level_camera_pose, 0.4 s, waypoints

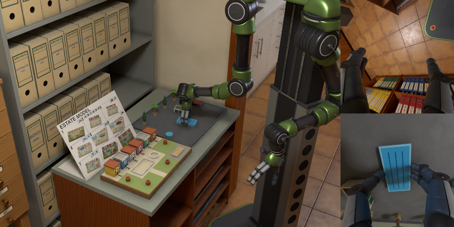R 101 1289 2050, 0 100 0, -33 0 -94, 51, tips 0 -34 145, 12 34 147, -12 34 147. L 402 1172 1372, -38 90 -22, 79 43 44, 126, tips 0 75 145, 12 -74 147, -12 -74 147. Base. Camera 2095, 0 52 85, 100 0 0
R525822763500600500467500406051t500500500i500500500m500500500 L600793593462590478579543544126t500500500i500500500m500500500 B500500500

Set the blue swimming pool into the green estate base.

R525819762500600500468500405037t500512497i500490498m500490498
